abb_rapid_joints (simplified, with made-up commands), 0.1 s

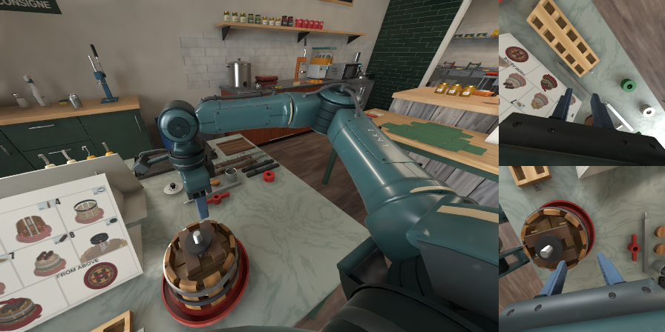R joints 105 31 -95 107 104 -89 -13, 412 -85 219, -1 0 -100, 100 -3 -1, 57. L joints 116 86 -97 118 -79 106 68, 338 398 252, 0 0 -100, -57 82 0, 35. Torso joints 401. Base. Camera 105 -45 527, 71 -42 -57, -51 -86 0
T_ROB_R: MoveAbsJ [105.3,30.7,-95.0,106.6,103.8,-89.0,-13.1], v10, fine, tool0;
T_ROB_R: g_MoveTo 56.6;
T_ROB_L: MoveAbsJ [116.3,86.2,-96.9,117.5,-78.9,106.5,67.8], v10, fine, tool0;
T_ROB_L: g_MoveTo 34.8;
Set_torso [401.3];
Set_base [0.0,0.0,0.0];

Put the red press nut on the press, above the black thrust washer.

T_ROB_R: MoveAbsJ [101.5,31.4,-98.2,96.9,99.6,-86.8,-23.8], v400, fine, tool0;
T_ROB_R: g_MoveTo 50.3;
T_ROB_L: MoveAbsJ [116.2,86.3,-97.0,117.6,-79.1,106.2,67.8], v10, fine, tool0;
Set_torso [403.1];
